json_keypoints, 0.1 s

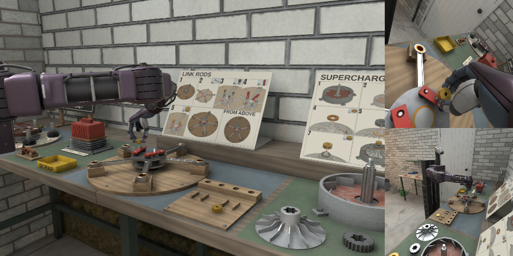R 509 -34 112, 0 0 -100, -42 91 0, 18, tips 13 23 104, 20 55 105, 6 53 105, -9 36 47, -18 35 43. Base. Camera -120 -917 384, 69 69 -22, 70 -71 -1
{"arm": {"points": [509.1, -34.1, 231.5, 517.1, -51.1, 111.5, 501.1, -16.5, 111.5], "thumb": [12.7, 23.4, 104.4], "index": [20.4, 54.7, 105.1], "middle": [5.8, 53.4, 104.7], "ring": [-8.7, 36.0, 46.8], "little": [-18.3, 34.9, 43.0]}, "base": [0.0, 0.0, 0.000]}

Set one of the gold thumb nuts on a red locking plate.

{"arm": {"points": [509.7, -33.5, 226.5, 514.5, -43.7, 106.4, 504.8, -22.6, 106.5], "thumb": [14.7, 36.9, 100.3], "index": [18.9, 47.2, 103.1], "middle": [4.8, 47.9, 102.7], "ring": [-9.0, 35.5, 47.2], "little": [-17.9, 34.5, 43.4]}}
